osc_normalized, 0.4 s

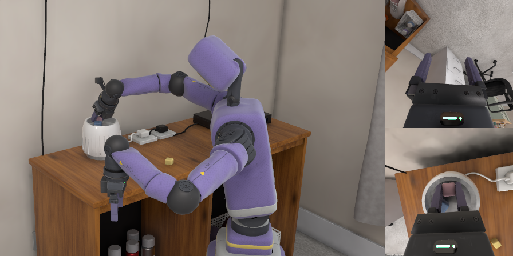R 554 -331 134, 43 -47 -77, -74 -67 0, 25. L 379 252 86, 0 0 -100, 0 100 0, 68. Camera 140 1584 814, 4 -94 -34, -100 -5 4

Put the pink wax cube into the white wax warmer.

[-0.002, 0.002, -0.022, 0.000, 0.000, 0.000, -0.19, 0.000, 0.000, 0.000, 0.000, 0.000, 0.000, -1.00]
